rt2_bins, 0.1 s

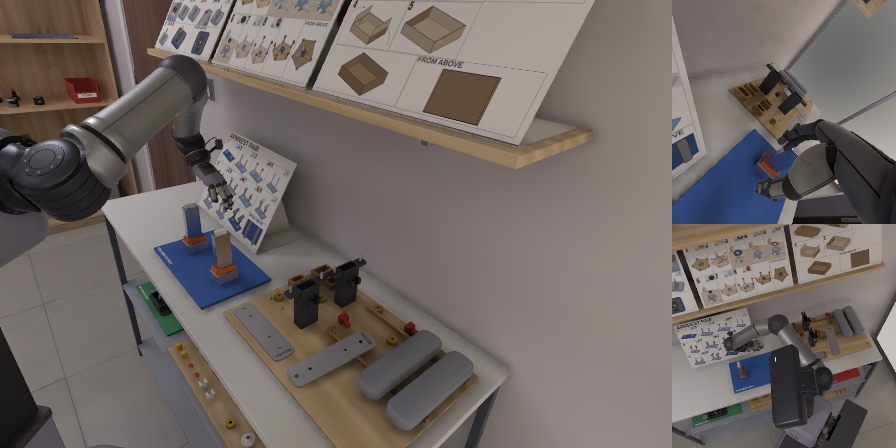R 483 -220 193, 8 -9 -99, -64 -77 2, 51, tips 12 8 105, 20 71 105, 5 71 106, -8 34 55. Base. Camera -422 -632 655, 88 9 -47, 14 -99 5

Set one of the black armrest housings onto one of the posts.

0 121 107 127 130 130 128 93 128 128 128 128 128 128 128 128 128 128 128 128 128 128 128
